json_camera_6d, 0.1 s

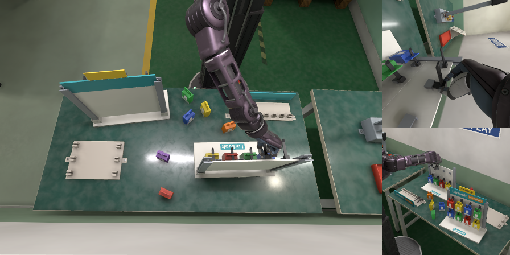R 252 96 653, 4 86 50, 100 -4 0, 3, tips 13 29 104, 13 52 105, 6 37 53, -8 35 47, -18 35 43. Base. Camera 920, 4 -34 -94
{"arm": {"position": [0.252, 0.096, 0.653], "rotation": [-0.016, -0.504, 0.864, 0.999, -0.040, -0.005], "gripper": 0.003, "thumb": [0.013, 0.029, 0.104], "index": [0.013, 0.052, 0.105], "middle": [0.006, 0.037, 0.053], "ring": [-0.008, 0.035, 0.047], "little": [-0.018, 0.035, 0.043]}, "base": [0.000, 0.000, 0.000]}

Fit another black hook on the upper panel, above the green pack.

{"arm": {"position": [0.253, 0.097, 0.659], "rotation": [-0.017, -0.503, 0.864, 0.999, -0.041, -0.004], "gripper": 0.000, "thumb": [0.016, 0.051, 0.094], "index": [0.017, 0.031, 0.096], "middle": [0.006, 0.037, 0.053], "ring": [-0.008, 0.034, 0.048], "little": [-0.018, 0.035, 0.043]}, "base": [0.000, 0.000, 0.000]}
